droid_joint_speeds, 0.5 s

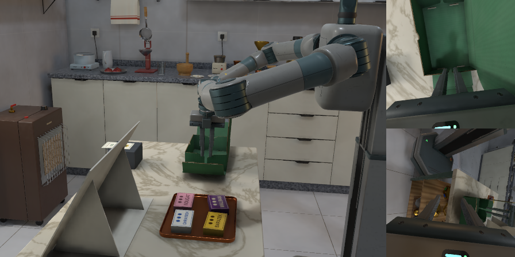R joints 74 62 -102 91 -48 67 1, 489 -304 66, -29 65 -70, -4 72 69, 66. L joints 74 36 -91 113 -105 77 -9, 530 110 76, 2 -14 -99, -100 -5 -1, 19. Torso joints 774. Base. Camera 341 1572 595, 16 -95 -28, -99 -17 2

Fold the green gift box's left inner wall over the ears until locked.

[0.08, -0.19, -0.03, 0.11, 0.06, -0.02, 0.20, 0.45, 0.00, 0.00, 0.00, 0.00, 0.00, 0.00, 0.00, 0.83, -0.001, 0.000, 0.000, 0.000]
